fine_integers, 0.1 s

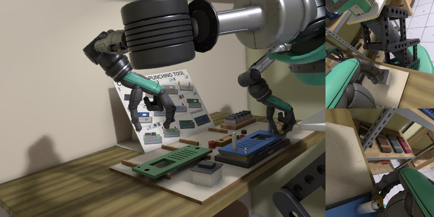R 274 -206 865, 0 0 -100, -73 -69 0, 15, tips 9 32 123, 26 60 125, 7 63 125, -10 41 57, -21 40 52. L 341 329 1002, -1 0 -100, 64 77 -1, 53, tips 15 -13 124, 24 -81 125, 6 -81 125, -10 -40 66, -21 -39 60. Base. Camera -220 815 1178, 72 -67 -18, -69 -72 -9
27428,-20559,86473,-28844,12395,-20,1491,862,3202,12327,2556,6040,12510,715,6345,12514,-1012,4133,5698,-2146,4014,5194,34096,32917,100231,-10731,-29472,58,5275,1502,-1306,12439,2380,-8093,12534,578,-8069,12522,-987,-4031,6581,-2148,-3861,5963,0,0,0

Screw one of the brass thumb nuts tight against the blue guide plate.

27433,-20500,86554,-28792,12511,-12,4,1776,4850,11780,2296,5197,12212,564,5484,12161,-1038,4154,5685,-2120,4052,5147,34084,32947,100219,-10735,-29474,64,5279,1498,-1360,12429,2362,-8135,12530,616,-8071,12498,-988,-4031,6536,-2094,-3862,5901,14,-10,1
